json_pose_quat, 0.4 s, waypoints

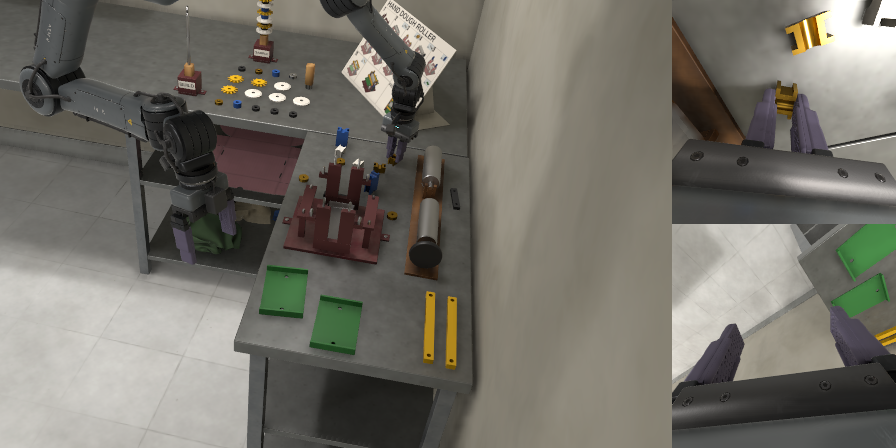R 283 -321 283, 17 -4 -98, 21 98 0, 94. L 400 524 26, 0 0 -100, -97 24 0, 20. Base. Camera 765 -1118 1084, -23 74 -62, 92 38 10
{"right": {"position": [0.283, -0.321, 0.283], "rotation": [0.087, 0.104, 0.991, -0.009], "gripper": 0.094}, "left": {"position": [0.400, 0.524, 0.026], "rotation": [0.002, -0.617, 0.787, 0.001], "gripper": 0.020}, "base": [0.000, 0.000, 0.000]}

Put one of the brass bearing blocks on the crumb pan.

{"left": {"position": [0.474, 0.440, 0.120], "rotation": [0.001, -0.537, 0.843, 0.001], "gripper": 0.000}}
